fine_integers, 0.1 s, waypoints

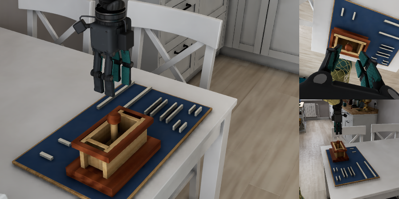R 654 -63 993, 0 0 -100, -7 -100 0, 52. Camera 201 622 1448, 39 -76 -52, -88 -47 2
65396,-6295,99344,31366,-1052,20,5160

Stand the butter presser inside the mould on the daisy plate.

65394,-6209,100556,31330,-1037,-22,5163
